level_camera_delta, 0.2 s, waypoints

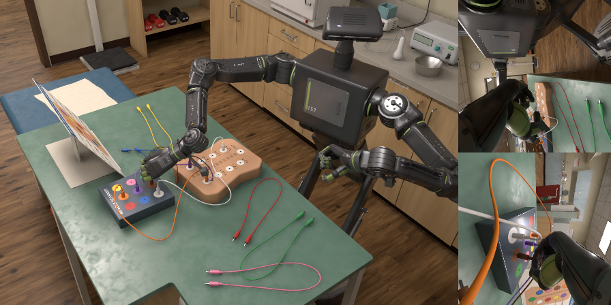R -262 1003 1134, -57 69 45, -62 0 -78, 0, tips 16 40 106, 20 50 107, 7 44 67, -10 42 59, -21 41 54. L 290 901 1035, -74 68 4, -5 1 -100, 12, tips 18 -28 106, 18 -66 107, 7 -44 74, -10 -41 66, -21 -39 60. Base. Camera 1989, 1 62 78, 100 -1 0

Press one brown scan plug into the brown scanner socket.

R499504501500500500501t502506497i501494497m500500500r500500500l500500500 L500500500500500500501t500500500i500500500m500500500r500500499l500500500 B500500500
